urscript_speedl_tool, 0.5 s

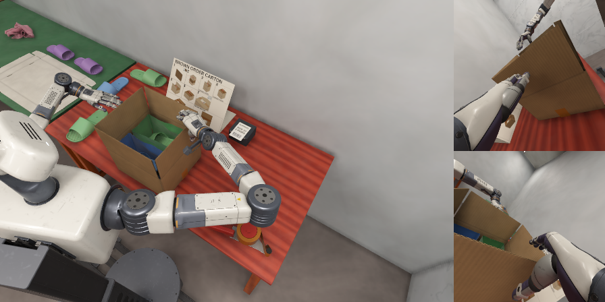R -150 869 747, -34 82 46, -49 -58 66, 96, tips 15 -12 123, 21 105 125, 4 106 126, -13 106 122, -28 103 103. L -565 963 919, 38 92 -7, -90 39 18, 29, tips 56 -104 75, 27 -143 97, 4 -153 102, -17 -142 101, -40 -122 87. Base. Camera 1200, 3 81 59, 100 -3 0

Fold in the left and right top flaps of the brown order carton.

speedl(in_tool([0.027, 0.060, 0.038, 0.00, 0.00, 0.00]), a=5) # right
rq_move(0) # right
set_thumb([0.000, 0.000, 0.000]) # right
set_index([0.000, 0.000, 0.000]) # right
set_middle([0.000, 0.000, 0.000]) # right
set_ring([0.000, 0.000, 0.000]) # right
set_little([0.000, 0.000, 0.000]) # right
speedl(in_tool([0.026, -0.067, 0.025, -0.04, 0.01, 0.00]), a=5) # left
rq_move(175) # left
set_thumb([0.000, 0.000, 0.000]) # left
set_index([0.000, 0.000, 0.000]) # left
set_middle([0.000, 0.000, 0.000]) # left
set_ring([0.000, 0.000, 0.000]) # left
set_little([-0.001, -0.002, -0.002]) # left
set_base([0.000, 0.000, 0.000])
